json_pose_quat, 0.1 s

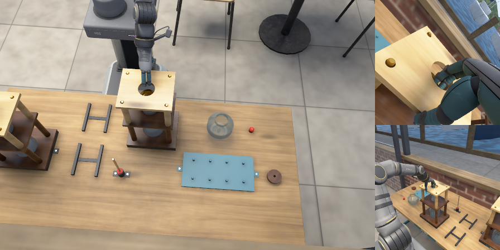R 486 230 334, 2 -3 -100, 100 -1 2, 49, tips 14 2 104, 20 63 106, 4 63 105. Base. Camera 1098 383 1206, -45 0 -90, -6 100 3
{"arm": {"position": [0.486, 0.230, 0.334], "rotation": [0.015, 0.711, 0.703, -0.004], "gripper": 0.049, "thumb": [0.014, 0.002, 0.104], "index": [0.020, 0.063, 0.106], "middle": [0.004, 0.063, 0.105]}, "base": [0.000, 0.000, 0.000]}

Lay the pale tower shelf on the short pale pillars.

{"arm": {"position": [0.487, 0.231, 0.335], "gripper": 0.052, "thumb": [0.014, 0.000, 0.104], "index": [0.019, 0.065, 0.106], "middle": [0.004, 0.066, 0.105]}}
